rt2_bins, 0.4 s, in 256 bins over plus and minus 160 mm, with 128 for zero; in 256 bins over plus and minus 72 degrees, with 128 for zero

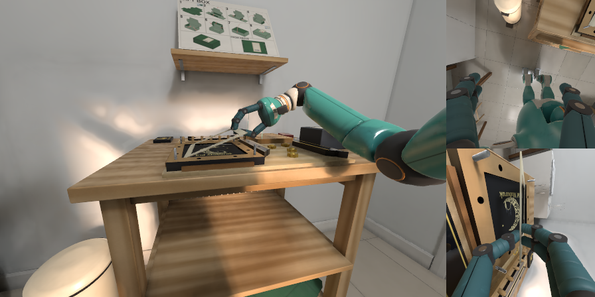R 582 -240 883, 14 89 -44, 6 44 90, 0, tips 0 -6 144, 12 7 146, -12 5 145. L 359 192 1070, 0 0 -100, 0 -100 0, 126, tips 0 75 145, 12 -74 147, -12 -74 147. Base. Camera 178 -35 925, 91 -36 -22, -37 -93 0

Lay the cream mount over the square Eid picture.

0 137 133 123 116 132 127 255 128 128 128 128 128 128 128 128 128 128 128 128 128 128 128 0 128 128 128 128 128 128 128 128 128 128 128 128
